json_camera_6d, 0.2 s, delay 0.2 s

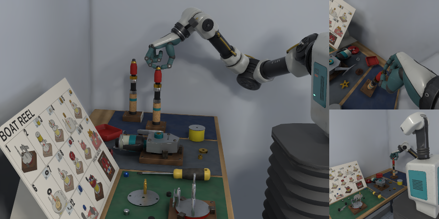R -24 -138 1430, -13 99 9, -98 -12 -15, 6, tips 17 31 107, 18 60 109, 6 44 67, -10 41 60, -22 40 54. Base. Camera 1334, 4 -95 -31
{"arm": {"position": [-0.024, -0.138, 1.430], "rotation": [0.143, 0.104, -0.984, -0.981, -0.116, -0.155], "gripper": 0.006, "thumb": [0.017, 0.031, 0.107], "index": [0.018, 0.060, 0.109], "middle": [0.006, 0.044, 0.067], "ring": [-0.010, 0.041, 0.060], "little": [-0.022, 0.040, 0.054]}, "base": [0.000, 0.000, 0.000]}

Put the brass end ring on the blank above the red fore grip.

{"arm": {"position": [-0.024, -0.133, 1.432], "rotation": [0.143, 0.105, -0.984, -0.981, -0.117, -0.155], "gripper": 0.000, "thumb": [0.017, 0.033, 0.106], "index": [0.019, 0.055, 0.106], "middle": [0.006, 0.044, 0.067], "ring": [-0.010, 0.041, 0.060], "little": [-0.021, 0.041, 0.054]}, "base": [0.000, 0.000, 0.000]}
